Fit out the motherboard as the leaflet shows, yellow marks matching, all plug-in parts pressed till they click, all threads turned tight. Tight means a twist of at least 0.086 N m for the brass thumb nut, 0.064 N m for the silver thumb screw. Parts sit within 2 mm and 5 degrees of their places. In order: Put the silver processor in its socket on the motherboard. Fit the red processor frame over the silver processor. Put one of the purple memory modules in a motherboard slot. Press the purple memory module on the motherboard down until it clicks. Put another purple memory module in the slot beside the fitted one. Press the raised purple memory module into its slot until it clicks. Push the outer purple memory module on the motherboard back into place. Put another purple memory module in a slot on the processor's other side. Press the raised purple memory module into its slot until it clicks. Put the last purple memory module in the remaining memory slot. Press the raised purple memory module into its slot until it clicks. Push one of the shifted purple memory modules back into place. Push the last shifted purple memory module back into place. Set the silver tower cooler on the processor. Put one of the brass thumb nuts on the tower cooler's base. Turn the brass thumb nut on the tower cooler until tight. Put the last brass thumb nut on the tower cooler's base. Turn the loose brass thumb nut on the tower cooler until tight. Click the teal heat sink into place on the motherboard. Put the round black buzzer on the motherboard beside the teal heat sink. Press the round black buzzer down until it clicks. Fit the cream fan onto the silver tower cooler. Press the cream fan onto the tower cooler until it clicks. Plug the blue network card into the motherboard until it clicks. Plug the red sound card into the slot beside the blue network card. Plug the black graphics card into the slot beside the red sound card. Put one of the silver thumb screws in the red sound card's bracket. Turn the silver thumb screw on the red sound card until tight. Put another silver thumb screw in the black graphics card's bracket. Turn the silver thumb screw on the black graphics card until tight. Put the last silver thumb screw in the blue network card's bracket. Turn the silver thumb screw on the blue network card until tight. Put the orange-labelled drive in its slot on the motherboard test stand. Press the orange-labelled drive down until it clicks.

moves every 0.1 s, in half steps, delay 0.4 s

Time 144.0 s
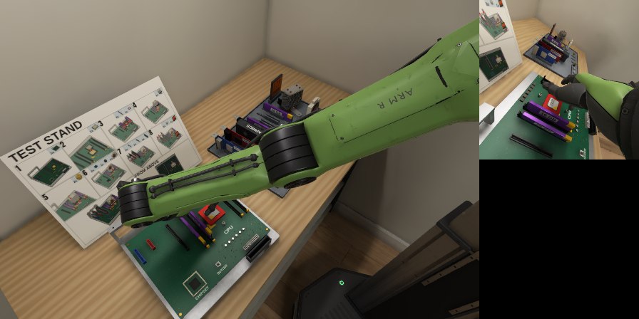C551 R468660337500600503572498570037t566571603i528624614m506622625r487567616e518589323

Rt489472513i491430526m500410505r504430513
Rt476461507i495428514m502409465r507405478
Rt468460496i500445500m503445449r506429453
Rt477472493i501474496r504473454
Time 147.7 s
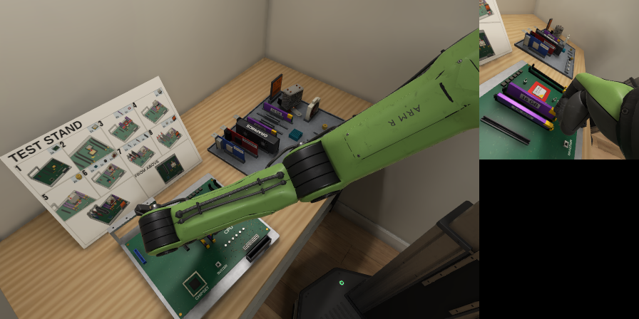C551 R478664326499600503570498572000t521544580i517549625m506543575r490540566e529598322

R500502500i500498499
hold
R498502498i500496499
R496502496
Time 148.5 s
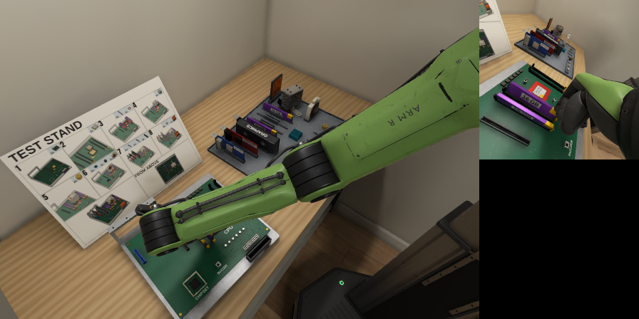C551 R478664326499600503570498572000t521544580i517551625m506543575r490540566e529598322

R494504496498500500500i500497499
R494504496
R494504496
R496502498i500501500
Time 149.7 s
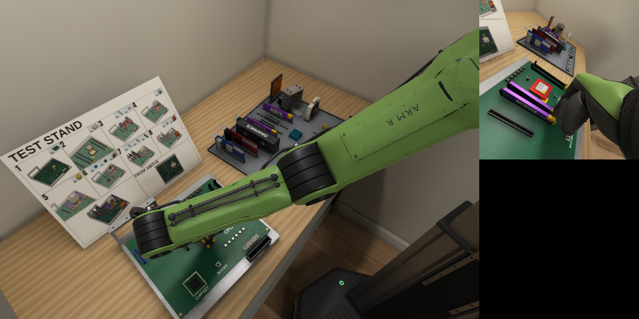C551 R476665324499600501570500571000t521543580i518544623m506543575r490540566e527597320

hold
R502502502
R500502504i499505501
R500500506
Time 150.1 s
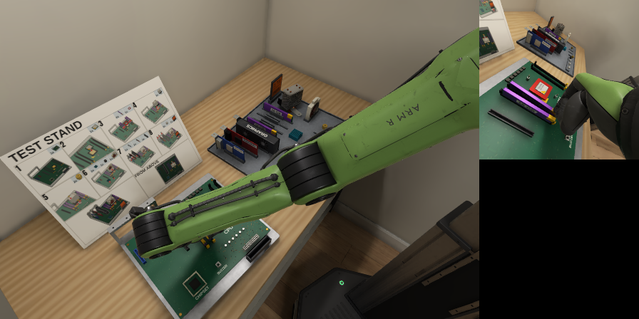C551 R475664324499600501570500571000t521544580i518546624m506543575r490540566e526596320

R498500510
R493502512i499506502
R489502512
R487502513i499507502
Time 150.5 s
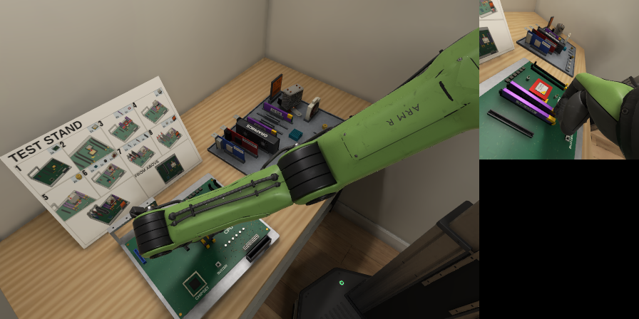C551 R476664324499600501570500572000t521544580i518546624m506543575r490540566e527596320

R485504517i499505501
R483504521
R481504523
R481502521498500502500i499506501
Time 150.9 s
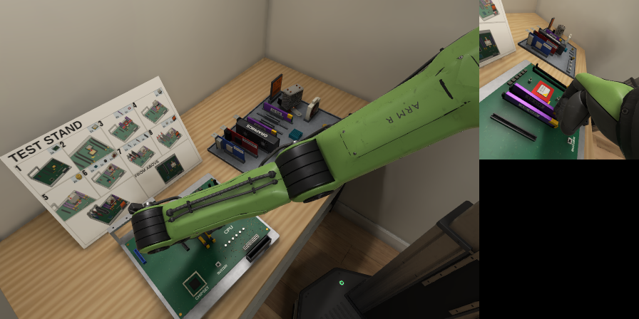C551 R474664326499600502570499572000t521544580i517549625m506543575r490540566e525595321

R481502519
R483502517
R487504515
Ri499506501
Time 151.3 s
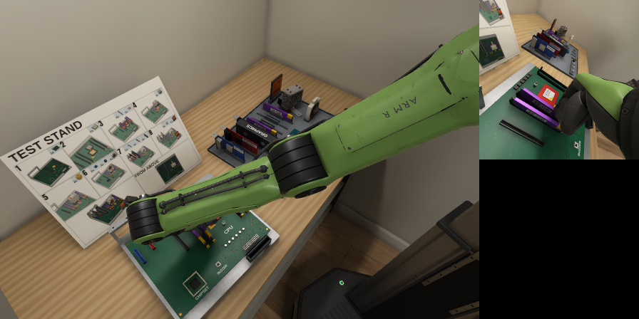C551 R471664331499600501570500571000t521544580i517548624m506543575r490540566e522593321

R496504504500500500500
Ri499507501
hold
Ri499507501
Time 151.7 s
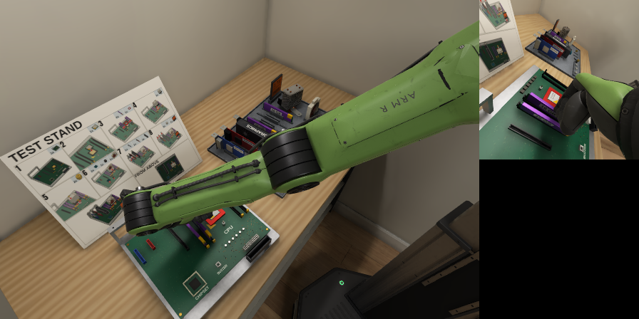C551 R468664334498600500570501571000t521544580i517548625m506543575r490540566e519590322

hold
R496504504500500500500
R489504512498500502500i499507501
R485504517
R481506519496500504500
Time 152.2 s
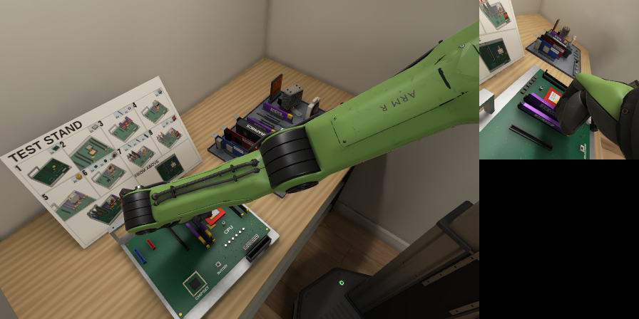C551 R468664334498600500570501571000t521544580i517549625m506543575r490540566e518589321

R481506519
R481504521496500506500
R481506521498500506500e484480503
R481506519498498506500e488488503
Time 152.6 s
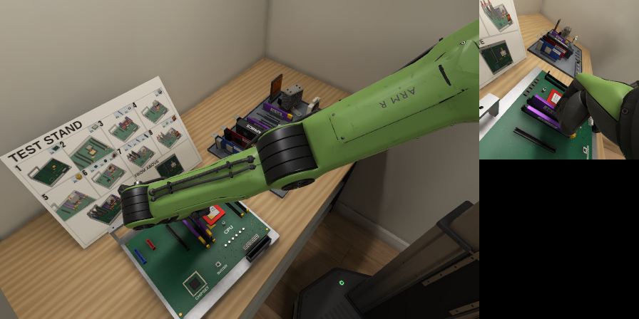C551 R466664336498600499570502571000t521544580i517551625m506543575r490540566e517587322

R485508515498498506500
R487508513
R490508508498498504500
Ri499505501
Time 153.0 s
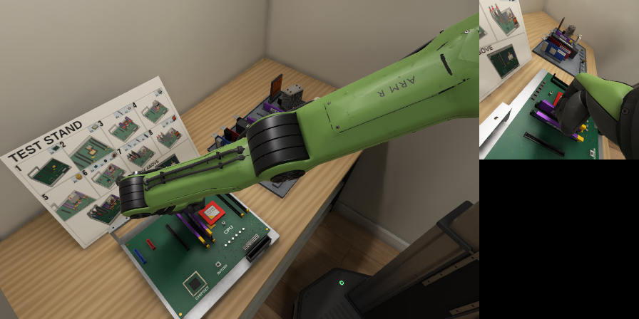C551 R462664340495600497570506571000t521544580i517551625m506543575r490540566e513582322

hold
R500508502
hold
hold
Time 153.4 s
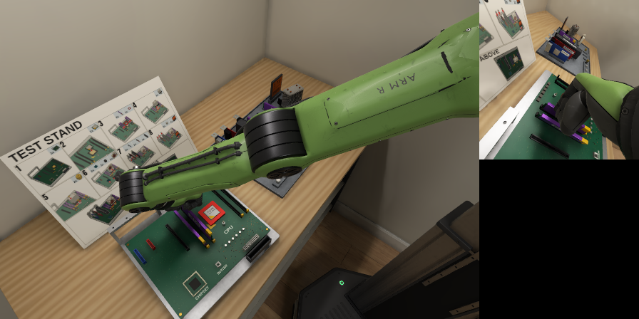C551 R460664342492600495569509572000t521544580i517550625m506543575r490540566e511580322

R500508500500500500500i499507501
R500510500i499508502
R500512500
hold
R500512500i498509502
